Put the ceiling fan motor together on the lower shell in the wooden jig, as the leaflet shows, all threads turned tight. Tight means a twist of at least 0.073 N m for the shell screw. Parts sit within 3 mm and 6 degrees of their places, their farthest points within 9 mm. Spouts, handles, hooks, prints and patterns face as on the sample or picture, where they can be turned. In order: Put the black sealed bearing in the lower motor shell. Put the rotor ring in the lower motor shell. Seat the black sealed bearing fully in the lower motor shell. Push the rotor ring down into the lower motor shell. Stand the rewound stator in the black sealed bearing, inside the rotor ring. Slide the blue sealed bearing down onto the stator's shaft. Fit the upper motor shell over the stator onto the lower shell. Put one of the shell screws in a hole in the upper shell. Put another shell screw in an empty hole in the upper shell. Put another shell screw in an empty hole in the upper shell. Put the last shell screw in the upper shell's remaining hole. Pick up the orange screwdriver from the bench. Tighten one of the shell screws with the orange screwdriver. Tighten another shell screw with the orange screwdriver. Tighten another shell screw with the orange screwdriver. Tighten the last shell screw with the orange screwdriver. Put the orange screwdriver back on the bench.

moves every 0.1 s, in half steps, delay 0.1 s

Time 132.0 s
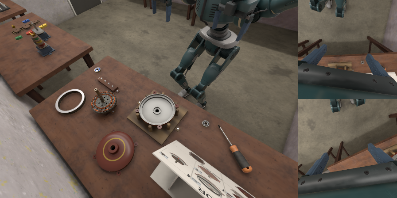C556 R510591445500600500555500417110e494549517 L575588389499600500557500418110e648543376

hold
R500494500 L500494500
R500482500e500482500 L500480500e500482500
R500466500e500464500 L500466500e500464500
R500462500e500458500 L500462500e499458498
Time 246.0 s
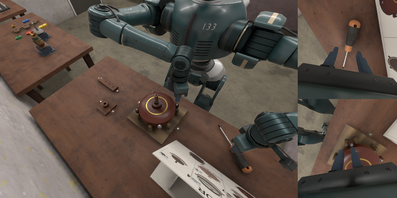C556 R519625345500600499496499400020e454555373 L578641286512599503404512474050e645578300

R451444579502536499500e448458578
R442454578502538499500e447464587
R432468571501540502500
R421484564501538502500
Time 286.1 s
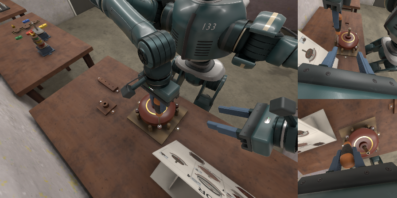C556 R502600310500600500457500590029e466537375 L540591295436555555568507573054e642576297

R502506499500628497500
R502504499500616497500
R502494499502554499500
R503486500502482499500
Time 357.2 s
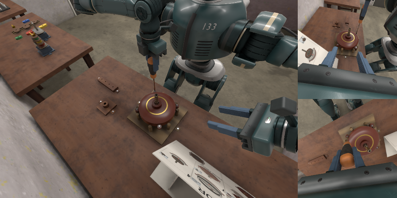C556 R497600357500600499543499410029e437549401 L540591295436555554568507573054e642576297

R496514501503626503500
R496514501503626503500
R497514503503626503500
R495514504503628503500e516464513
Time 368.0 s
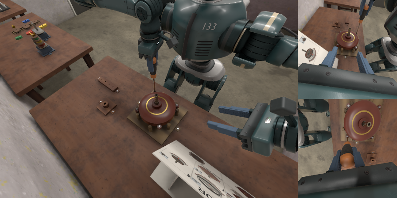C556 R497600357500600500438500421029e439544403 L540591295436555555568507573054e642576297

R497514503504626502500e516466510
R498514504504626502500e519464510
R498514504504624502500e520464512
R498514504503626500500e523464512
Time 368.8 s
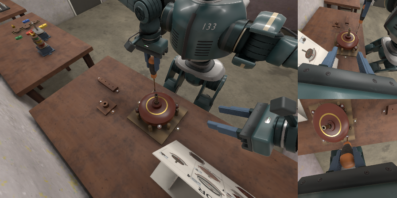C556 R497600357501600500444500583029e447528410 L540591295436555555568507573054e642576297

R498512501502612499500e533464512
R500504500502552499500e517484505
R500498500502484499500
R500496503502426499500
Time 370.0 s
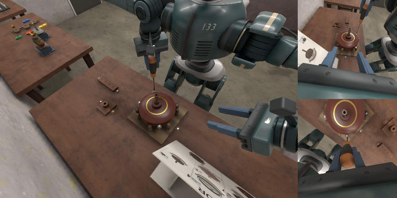C556 R497600357499600501411500455029e440540404 L540591295436555555568507573054e642576297

R499500498500374500500e485534484
R499500498500376500500
R500502500500374500500
R500502500500376500500e489536486
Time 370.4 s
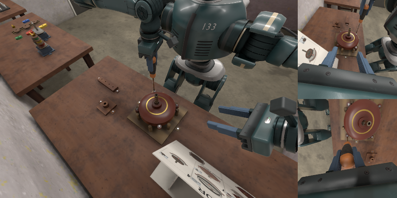C556 R497600357498600500480499402029e437548401 L540591295436555554568507573054e642576297

R500500500502376499500
R502500499502374499500
R502502499500374500500e493534485
R502502499500376500500
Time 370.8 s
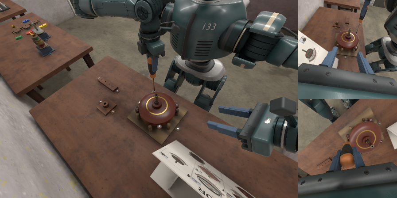C556 R497599357499600499563500423029e435556398 L540591295436555555568507573054e642576297

R502502499500374500500
R502502499500374500500e496532488
R500500500500384500500e498504501
R500498500500422500500
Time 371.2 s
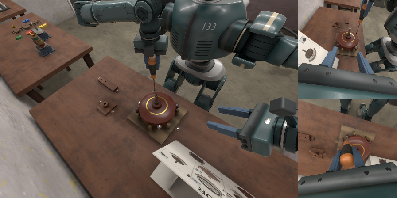C556 R497600357500600499600500500029e435561396 L540591295436555555568507573054e642576297

R500498500500470500500
hold
hold
R502508499500482500500
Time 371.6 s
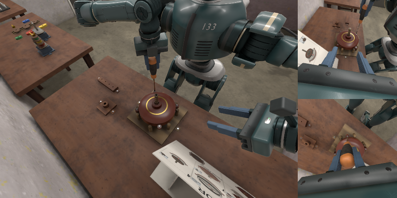C556 R497600357500600499599500514029e435561396 L540591295436555555568507573054e642576297

R502514499500474500500
R500514497500520500500e500496503
R499514498500582500500e500478513
R497514500500618500500e501472517
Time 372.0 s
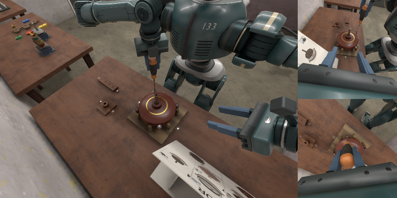C556 R497600357500600499600500497029e435559396 L540591295436555554568507573054e642576297

R497512500498624501500e503470516
R497512500498626501500e504470515
R497512500498626501500e506470513
R496512501500628503500e507470512
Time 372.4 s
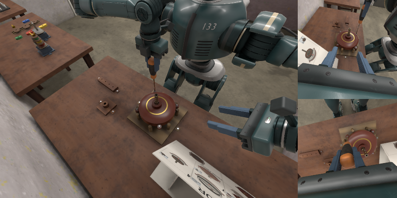C556 R497600357500600499552500415029e436552399 L540591295436555554568507573054e642576297

R496512501501626502500e509470511
R496512501501624502500e510466512
R497512503501624502500e513464513
R497512503503624503500
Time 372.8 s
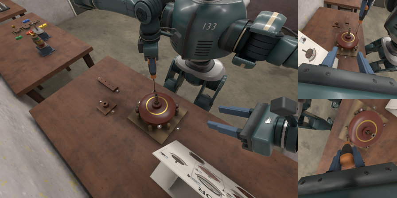C556 R497600357500600500479500402029e438545403 L540591295436555554568507573054e642576297

R498512501503626503500
R498512501503626503500e519464510
R498512504503626503500e521462514
R498512504501628502500e521462514
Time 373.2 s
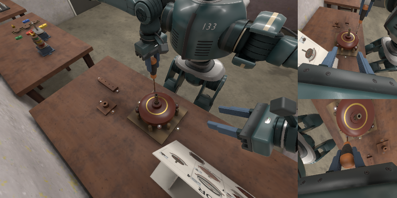C556 R497600357500600500410500455029e441538406 L540591295436555554568507573054e642576297

R498512501503624500500e522462511
R498512501503626500500e524462511
R500510500503626500500e529462513
R500510500503624500500e531462513
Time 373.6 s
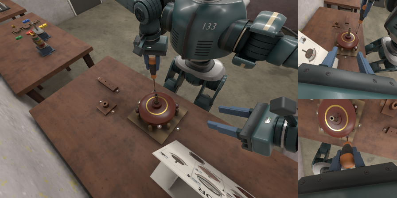C556 R497600357501600501409501541029e446530409 L540591295436555555568507573054e642576297

R500510500502626499500
R500510500500628500500
R500508500500614500500
R499502498500552500500
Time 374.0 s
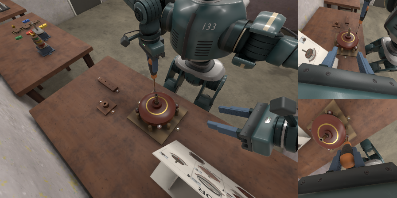C556 R498601357501600500471500596029e453522412 L540591295436555554568507573054e642576297

R500494500500482500500
R498494501500424500500
R498496501500392500500e469532487
R500498500500378500500
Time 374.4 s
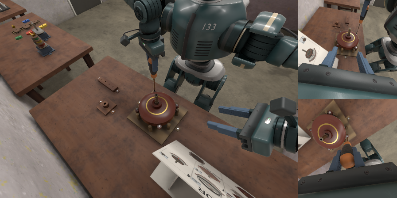C556 R497600357501600501435500576029e449526411 L540591295436555554568507573054e642576297

R500500500500378500500
R501500502500374500500
R498500501500374500500e476536483
R498500501500376500500
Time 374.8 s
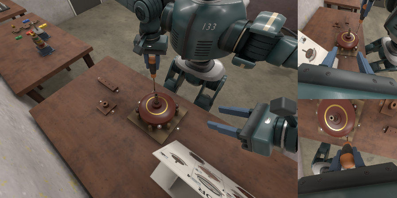C556 R497600357500600501400500497029e443534407 L540591295436555555568507573054e642576297

R500500500500376500500
R500502500500376500500e482538481
R500502500500374500500
R500500500502374499500
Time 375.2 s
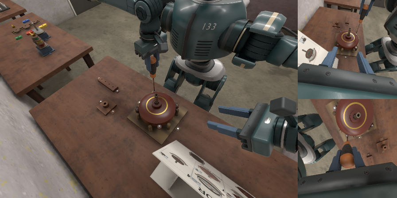C556 R497600357499600500439500420029e439542403 L540591295436555555568507573054e642576297

R500500500502376499500e487534487
R499500498500376500500
R500500500498374501500
R502502499500374500500e492534484
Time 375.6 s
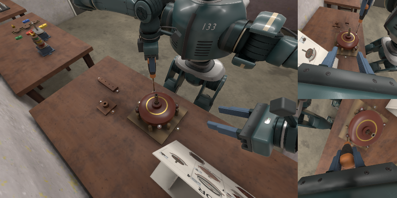C556 R497599357499600499523500403029e437550400 L540591295436555554568507573054e642576297

R502502499500374500500
R502500499500374500500
R502500499500374500500
R502500499500376500500e497532484
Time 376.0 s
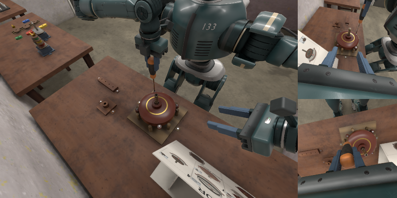C556 R497600357500600499591500458029e435558397 L540591295436555554568507573054e642576297

R502500499500384500500
R500500500500424500500
hold
R500500500
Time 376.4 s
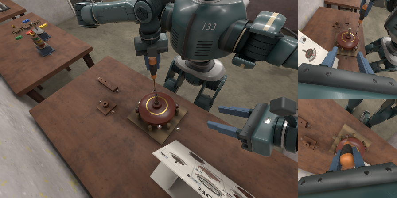C556 R497600356501600499599500513029e435562395 L540591295436555555568507573054e642576297

hold
R501502502500496500500
R500508500500480500500
R500514500500474500500
R500512500500522500500e498498504
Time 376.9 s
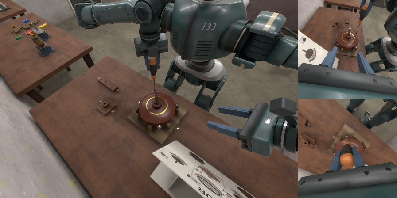C556 R497600357500600499598500521029e435563395 L540591295436555555568507573054e642576297

R500512500500584500500e500476513
R497512500500616500500
R497512500500624500500
R497512500498624501500
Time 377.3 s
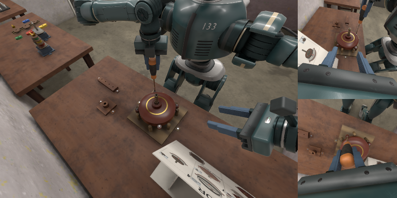C556 R497600357500600499594500466029e435558397 L540591295436555554568507573054e642576297

R497512500500626503500e506466513
R496512501500626503500e507464515
R496512501500626503500e509466514
R497512503500626503500e510466512
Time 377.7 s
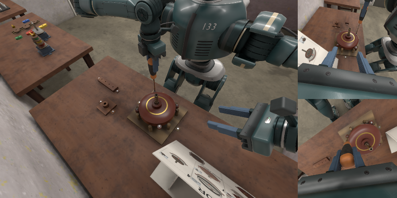C556 R497600357500600499533499406029e436551400 L540591295436555554568507573054e642576297

R497512503501628502500e512466511
R497512503503626503500e512466511
R497512503503624503500e513466510
R497512503503624503500e516466510
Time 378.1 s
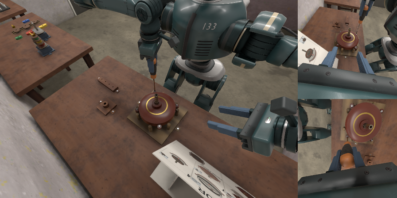C556 R497600357500600500439500421029e439544403 L540591295436555555568507573054e642576297

R497512503503626503500e517464512
R497512503504626502500e517464512
R497512503503626500500e520464512
R500512503503626500500e523464512
